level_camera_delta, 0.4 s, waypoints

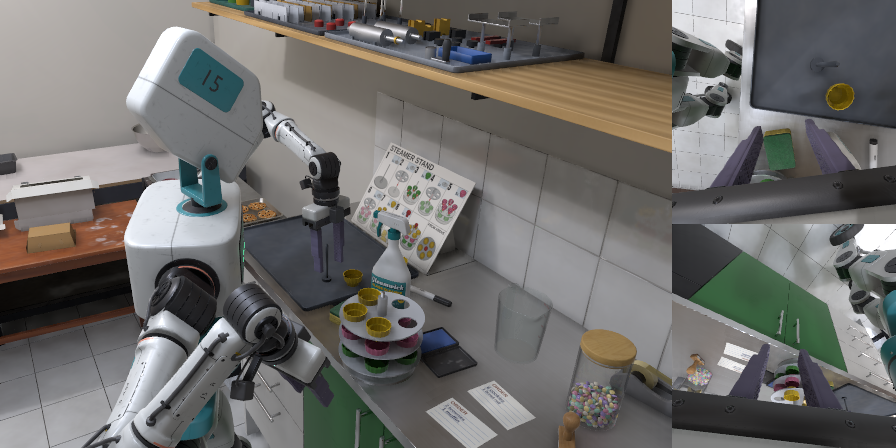R -26 666 751, 29 86 41, -81 -1 59, 44. L -5 750 1330, 5 100 -6, 67 1 74, 65. Base. Camera 878, 1 43 90, 100 -2 0

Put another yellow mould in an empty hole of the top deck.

R500500500500500500500 L567551596506466508500 B500500500
